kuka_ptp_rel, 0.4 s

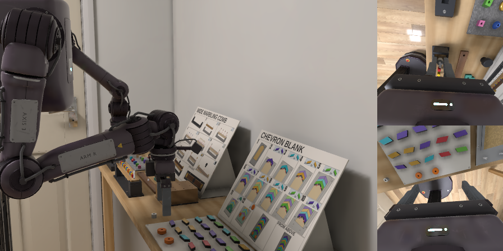R joints -12 1 -18 117 -9 -106 27, 360 -104 124, 0 0 -100, 0 -100 0, 110. L joints 85 95 -125 83 -50 5 -1, 267 610 75, 0 0 -100, 99 16 0, 17. Torso joints 851. Base. Camera 229 -1284 531, 16 97 -17, 99 -17 -1

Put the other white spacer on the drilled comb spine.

L: PTP_REL {A1 0.28, A2 0.63, A3 0.74, A4 0.52, A5 -0.98, A6 -0.41, A7 -0.30}
L: GRIP(29.3)
